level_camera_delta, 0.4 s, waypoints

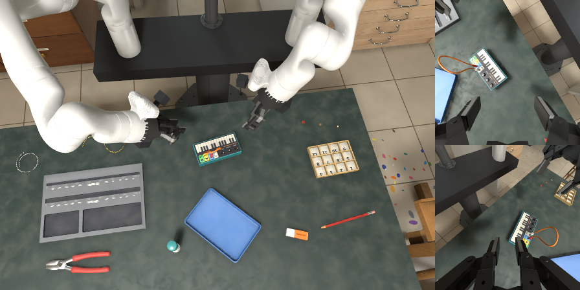R -110 781 366, 54 76 37, 71 -18 -68, 27. L 105 787 411, -34 94 2, 34 11 93, 85. Camera 1744, 1 93 37, 100 -1 0

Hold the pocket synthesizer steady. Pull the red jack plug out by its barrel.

R528557462526532482500 L465553475508453514500
